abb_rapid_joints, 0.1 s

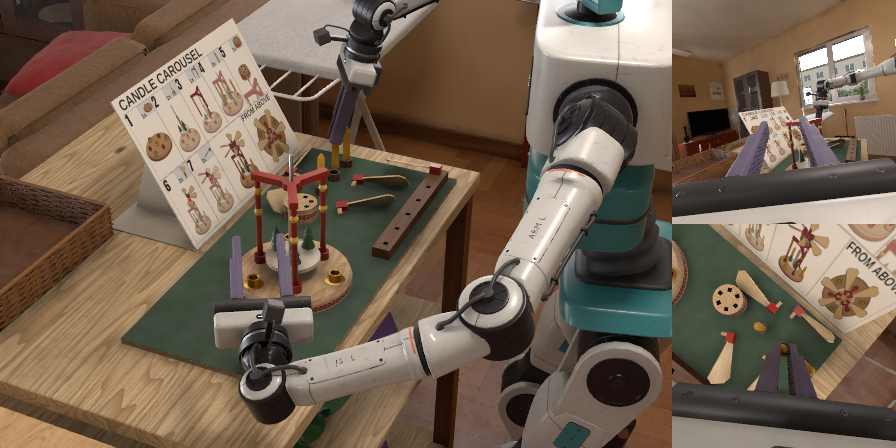R joints 89 55 -95 107 -101 71 -145, 508 -234 108, 25 9 -96, 34 -94 0, 13. L joints 35 63 -46 56 -1 90 -108, 496 354 233, 29 -93 22, -96 -30 0, 50. Torso joints 370. Base. Camera 119 1633 1109, 17 -83 -53, -98 -20 0
T_ROB_R: MoveAbsJ [88.9,54.5,-95.4,107.0,-101.1,71.3,-145.3], vmax, fine, tool0;
T_ROB_R: g_MoveTo 12.5;
T_ROB_L: MoveAbsJ [35.2,62.7,-46.3,56.1,-1.4,90.4,-108.4], vmax, fine, tool0;
T_ROB_L: g_MoveTo 50.2;
Set_torso [370.1];
Set_base [0.0,0.0,0.0];

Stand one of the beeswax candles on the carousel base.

T_ROB_R: MoveAbsJ [91.5,54.5,-93.8,111.1,-99.5,75.0,-141.7], vmax, fine, tool0;
T_ROB_R: g_MoveTo 7.8;
